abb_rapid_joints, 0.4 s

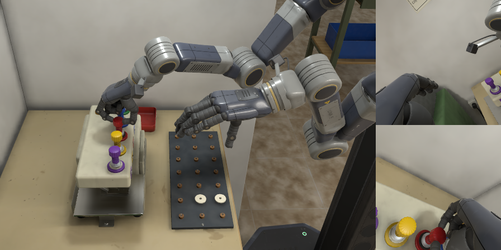R joints -15 49 -13 61 -16 -84 45, 644 -52 988, 0 0 -100, 94 -35 0, 12, tips 18 28 106, 18 65 107, 6 44 70, -10 40 62, -21 40 55. L joints -55 28 60 136 -9 -84 -22, 466 192 1138, 47 0 -88, -88 -1 -47, 96, tips 15 12 123, 21 -106 124, 4 -106 125, -13 -107 122, -28 -104 102. Torso joints 668. Base. Camera 610 819 1661, -13 -78 -62, -99 14 4
T_ROB_R: MoveAbsJ [-15.3,49.2,-13.3,61.5,-16.2,-83.7,44.8], vmax, fine, tool0;
T_ROB_R: g_MoveTo 11.7;
T_ROB_R: Set_thumb [18.2,27.6,106.4];
T_ROB_R: Set_index [17.9,64.8,107.5];
T_ROB_R: Set_middle [6.4,43.8,69.6];
T_ROB_R: Set_ring [-9.9,40.4,61.8];
T_ROB_R: Set_little [-20.9,39.7,55.5];
T_ROB_L: MoveAbsJ [-55.4,28.3,60.1,136.1,-9.1,-84.4,-21.7], vmax, fine, tool0;
T_ROB_L: g_MoveTo 96.0;
T_ROB_L: Set_thumb [15.1,12.0,123.1];
T_ROB_L: Set_index [21.1,-105.7,124.2];
T_ROB_L: Set_middle [4.0,-106.2,125.3];
T_ROB_L: Set_ring [-12.5,-106.9,121.5];
T_ROB_L: Set_little [-28.1,-104.4,102.2];
Set_torso [667.9];
Set_base [0.0,0.0,0.0];

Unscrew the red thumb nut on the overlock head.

T_ROB_R: MoveAbsJ [-3.2,48.3,-14.0,63.0,19.7,-74.1,-14.2], vmax, fine, tool0;
T_ROB_R: g_MoveTo 0.0;
T_ROB_R: Set_thumb [18.1,33.1,104.6];
T_ROB_R: Set_index [18.8,59.1,105.4];
T_ROB_R: Set_middle [6.4,43.8,64.9];
T_ROB_R: Set_ring [-9.8,40.8,57.6];
T_ROB_R: Set_little [-21.3,40.7,52.2];
T_ROB_L: MoveAbsJ [-55.4,28.4,60.0,136.0,-9.2,-84.3,-21.7], vmax, fine, tool0;
Set_base [0.1,-0.1,0.0];
